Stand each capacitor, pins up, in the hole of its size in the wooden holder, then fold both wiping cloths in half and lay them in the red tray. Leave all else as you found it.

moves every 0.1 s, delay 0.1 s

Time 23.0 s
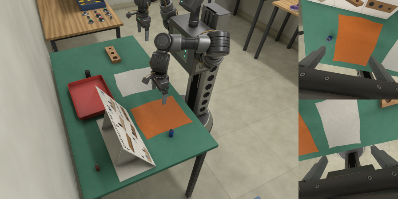C546 R486679562500600500458500591110e504604631 L510699449500600500458500591110e572628458

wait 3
R500501500e496496500 Le500497497
Re493492500 L500501500e501495495
Re491490499 Le501494493
Re491489499 Le500494492
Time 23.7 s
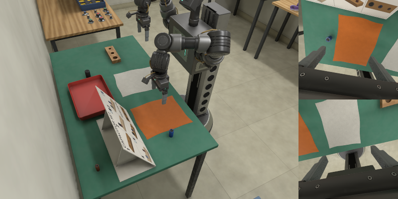C546 R486679562500600500458500591110e502602631 L510699448500600500458500591110e572627456

Re490488499 Le500492492
Re489486498 Le500491491
Re488485497 Le500490491
Re488484497 Le499490491
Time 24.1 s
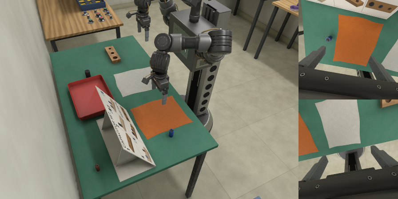C546 R486679562500600500458500591110e498597630 L510699449500600500458500591110e572623453

Re488484496 Le499489491
Re488484495 Le499489491
Re488484495 Le498489492
Re488484494 Le498489492
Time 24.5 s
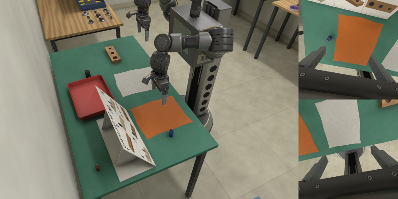C546 R486679562500600500458500591110e494590628 L510699448500600500458500591110e571619450

Re488484493 Le498489492
Re489484493 Le498488492
Re489485492 Le497489493
Re490485492 L500499501e497489494
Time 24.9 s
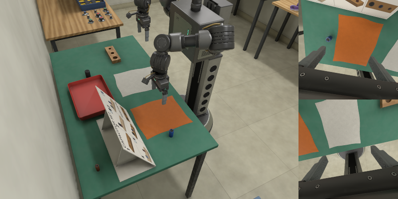C546 R486679562500600500459500591110e489584625 L510699448500600500458500591110e570614447

Re491487493 Le497490494
R500499501e493489494 Le498492495
Re494491495 Le498493496
L500499500
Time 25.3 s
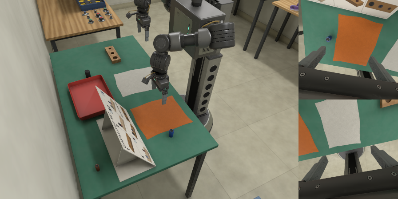C546 R486679562500600500458500591110e486579622 L510699449500600500458500591110e569611445

R500499500e497495497 Le499496498
Re498497498 L500499500
hold
hold
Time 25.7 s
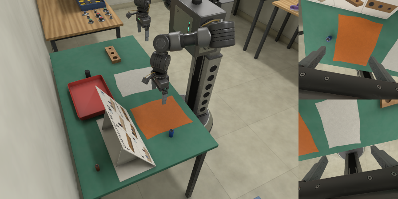C546 R486679562500600500458500591110e485578621 L510699449500600500458500591110e569610444

hold
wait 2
L502498499
L503497497500499500500
L506496494500498501500
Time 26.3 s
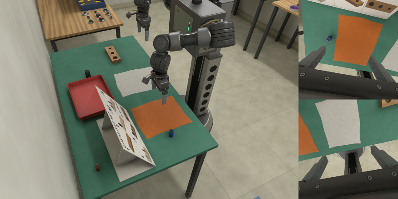C546 R486679562500600500458500591110e485578621 L510699448500600500458500591110e569610444

L508495492500497501500e511496499
L511493490500496501500e514494500
L513491488500495501500e517494500
L515491487501494501500e521496499
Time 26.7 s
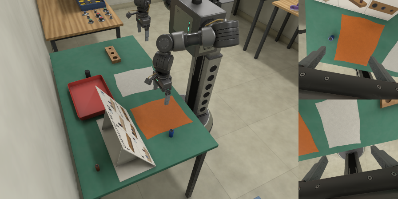C546 R486679562500600500458500591110e485578621 L513696445499600500454499589110e575608444

L518491486501494502500e523496499
L520491485501494502500e526496499
L522491485502493502500e529497499
L524491486503492503500e531499499
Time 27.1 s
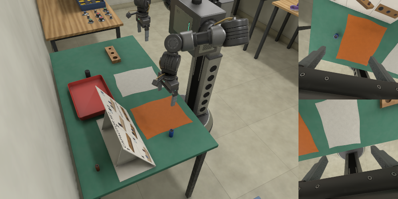C546 R486679562500600500458500591110e485578621 L521693439496600501447497585110e585607444

L525492487503492503500e533501499
L526494488504492503500e534503499
L527496490505491504500e535506499
L526498491506491504500e537509499
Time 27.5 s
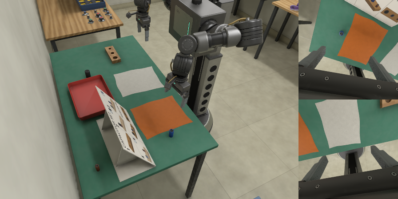C546 R486679562500600500458500591110e485578621 L531690434491599506438490578110e599608443

L526501494507492505500e536512499
L525503497508493505500e535515499
L522506501509493505500e535519498
L519508505510494506500e533523498
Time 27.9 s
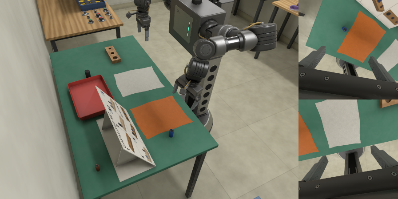C546 R486679562500600500458500591110e485578621 L541691432482597514431477569110e613614443

L516511508511495506500e531525498
L512512511512496507500e527529497
L507514515513497507500e523532496
L502514518513499507500e518535495
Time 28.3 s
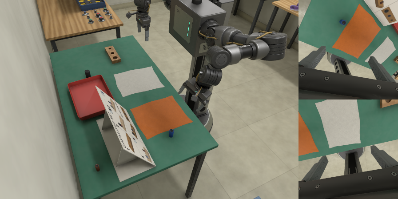C546 R486679562500600500458500591110e485578621 L547695436472592528430461559110e625626442

L497514521513501508500e512537495
L492513522512504509500e508536495
L486512521511506510500e502537493
L481509519508509512500e497537492
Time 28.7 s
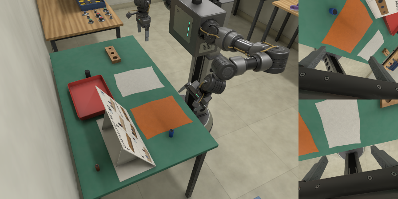C546 R486679562500600500458500591110e485578621 L545701444463582543437443553110e629640440

R500500500 L474507516505511514500e490536491
L469505513501513516500e485531491
L465504510498515517500
L463502509494516518500
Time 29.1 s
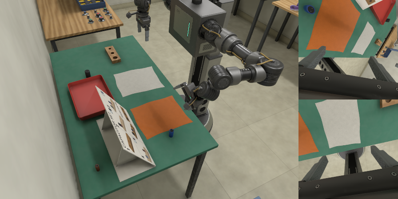C546 R486679562500600500458500591110e485578621 L534703449455571554458430558110e623653436

L461501509493516517500e472522490
L461501511492516515500e468513490
L461501514491517514500e464508490
L464503517490517511500e463503492
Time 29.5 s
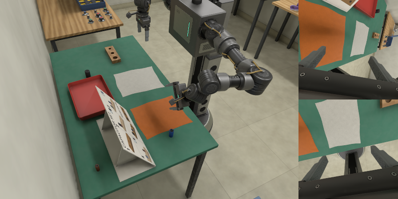C546 R486679562500600500458500591110e485578621 L519704453453566558488430571110e611660432

L468504518490517508500e462499495
L472503517489517506500e461495496
L475503516489516504500e461490496
L478502514488515503500e463484497
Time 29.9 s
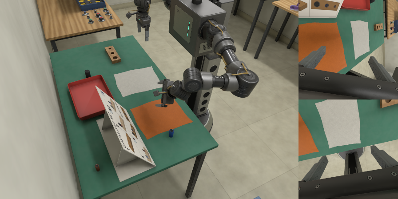C546 R486679562500600500458500591110e485578621 L507706460459570559514441580110e595658430

Re500500500 L480500511487515502500e464479500
L483499508485515502500e467474502
L486498503485514501500e469473504
L489496500485512500500e472469506
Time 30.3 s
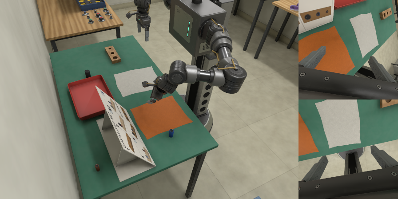C546 R486679562500600500458500591110e485578621 L499706463469579552532457584110e582649430

L493497496484511498500e474469507
L497497492484509497500e478469508
L501496489485507495500e481469509
L504496486485505494500e484469510
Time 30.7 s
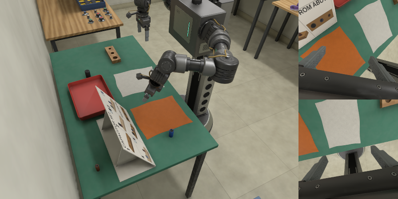C546 R486679562500600500458500591110e485578621 L497705461478590539543473586110e573637433

L507497484485504494500e488470510
L509496483486503494500e490472510
L511495482488501494500e492474510
L512495482489500493500e493477510
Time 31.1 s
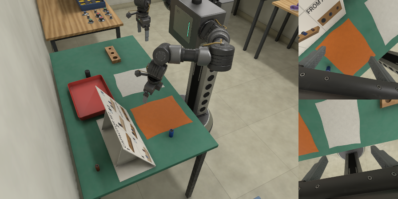C546 R486679562500600500458500591110e485578621 L500703455488597522546486588110e569626437

L512495482489499494500e495480509
L511494484490499495500e496481509
L511494485492499495500e497483508
L509494487493499496500e497486507
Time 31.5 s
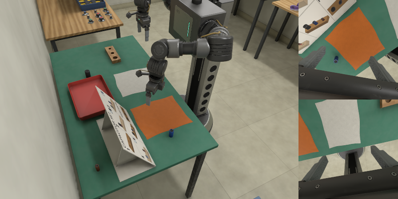C546 R486679562500600500458500591110e485578621 L504701448495600508544495590110e568618440

L508495489494499497500e498489506
L506496492495500498500e498491505
L504497495497500498500
L502498497
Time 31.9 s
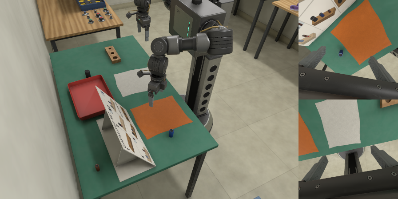C546 R486679562500600500458500591110e485578621 L507699444499600501544500590110e567615442

hold
hold
hold
B502500503
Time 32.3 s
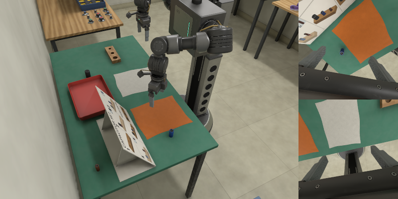C546 R486679562500600500458500591110e485578621 L508699444500600500543500590110e567615442

B509500516
B520501534
L500501498 B529501549
R498501495 B532501552
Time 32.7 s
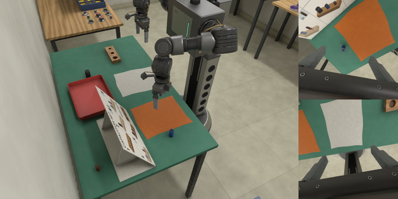C546 R482679552500600499451500587110e477578610 L515699435500600500535500594110e574615439

L500502497500499500500 B529501548
B521501536
L502497504 B509500517
R502499505 L500497505
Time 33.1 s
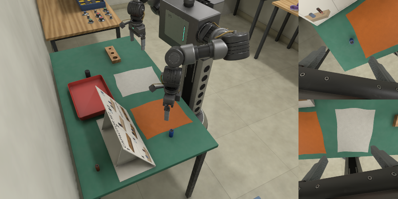C546 R479679536500600500442500581110e467578594 L523700424500600500524500597110e582615435

R501499505
hold
L499501498
hold
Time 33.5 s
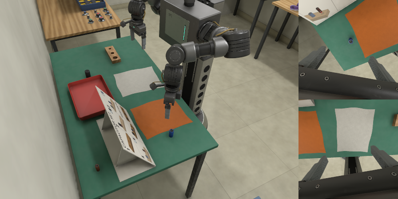C546 R479679538500600500442500581110e467578595 L523699425500600500525500597110e582615435

hold
hold
L500499502500501500500
hold
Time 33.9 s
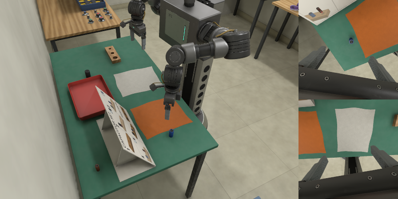C546 R479679538500600500442500581110e467578595 L523699425500600500525500597110e582615435

hold
R495502500500507500496 L502510501500500500491
R490505502500516500489 L505522503500500500469
R483509505500529500500 L508539505
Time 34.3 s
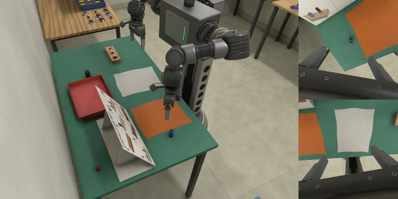C546 R477680538500600500450500587101e466579595 L524703426500600500526500597092e582617434

R477512505500538500490 L509551505500500500467
R473514505500544500500e482511503 L510557506e504538486
R472514505500545500492 L510555505500499500488e504541487
R473514507500545500500 L509548505e502536490
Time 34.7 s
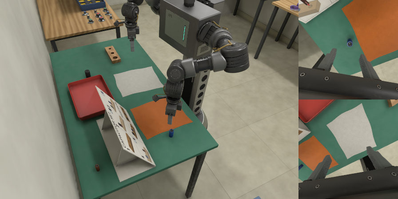C546 R467685539500600500504500600083e459583596 L527724428500600500525500597053e583631429

R474513507500545500492 L506539503e503532492
R473513507500545500500 L503526502
R472514506500545500492 L501515501
R472514506500545500500
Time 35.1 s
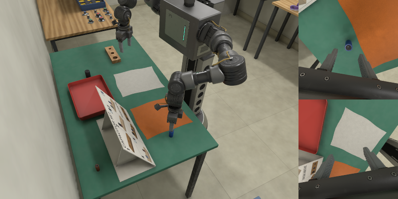C546 R457690542500600500561500579067e451589598 L529736428500600500525500597053e583640427

R473514506500545500497e475523507 L500501501
R473513506500546501500e476523507
R473514506501546501500e480521506
R472514506501546500500e484517505
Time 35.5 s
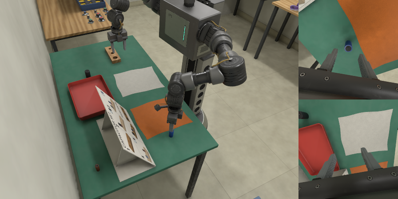C546 R446696544500600500596500529064e442597601 L529736429500600500525500597053e583640427

R473514506500546500500
R473513506500546501500 L500500500
R473513506500545501500
R473513506500544500500e483523507
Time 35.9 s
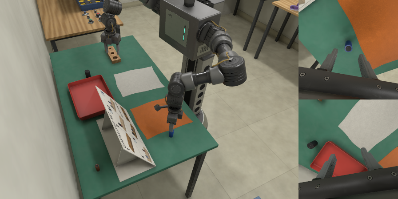C546 R435701546500600500594500467064e436604603 L529736429500600500525500597053e583640427

R473514506500544500500e482526508
R473514506500544501500e485523507
R473514506500544501500e489519505
R473514506500545500500
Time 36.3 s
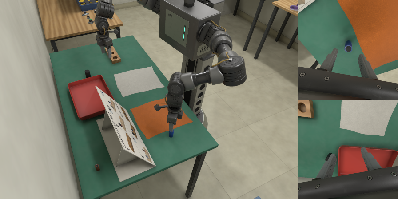C546 R424707548500600500559500419064e430613606 L529736429500600500525500597053e583640427

R473513506500546500500
R473514506500546500500
R473514506500546501500
R473514506500545501500 L500500500
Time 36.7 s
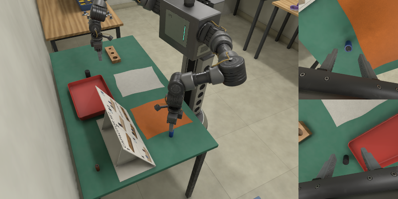C546 R413712550500600500499500400064e426621607 L529736429500600500525500597053e583640427

R473513506500545500500
R473513506500545500500e495515498
R473514506501545500500e496514496
R473514505501545501500e497513495
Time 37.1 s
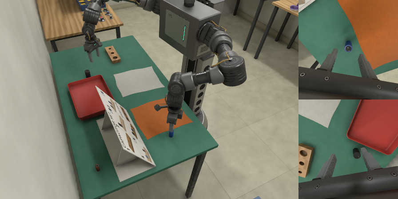C546 R402717552500600500442500419064e423628607 L529736429500600500525500597053e583640427

R473514506500545501500e496516496
R474514505500543501500
R475514506500541500500
R478516505500536500500
